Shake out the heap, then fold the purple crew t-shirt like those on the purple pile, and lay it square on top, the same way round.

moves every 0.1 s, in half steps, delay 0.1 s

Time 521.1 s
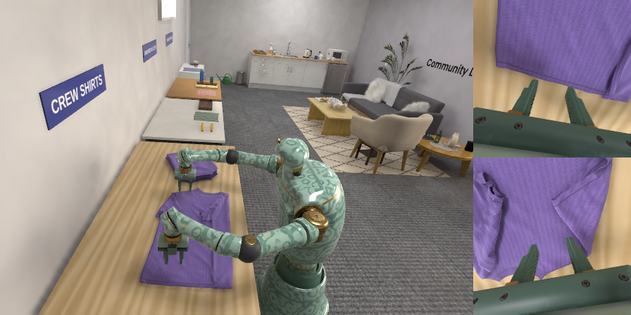C528 R448726567500600500400500493046e510684601 L456726442500600500600500507046e525678419

B512502500
B513502500
B515502500
B516502499
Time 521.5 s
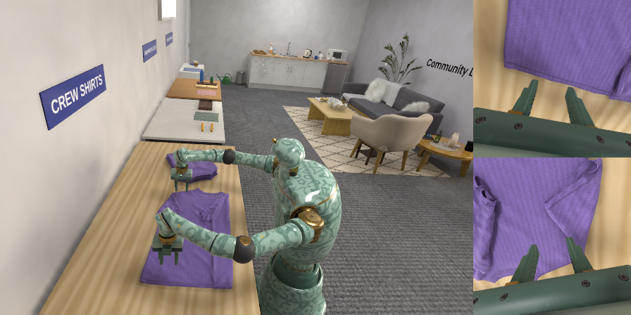C528 R443726566500600500400500493046e505684600 L452726441500600500600500507046e520678418

B517502499
B517502500
B517502500
B517502500
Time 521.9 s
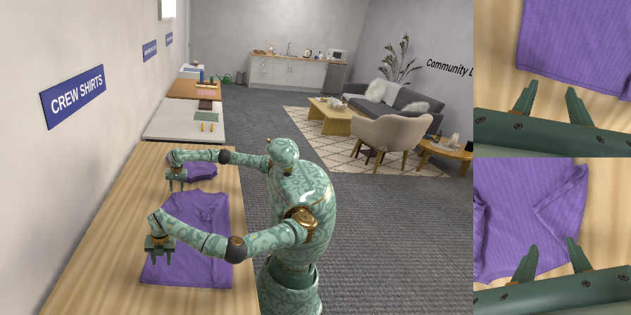C528 R436726565500600500400500493046e498684599 L444726440500600500600500507046e513678417

B517502500
B516502500
B514502499
B513502500
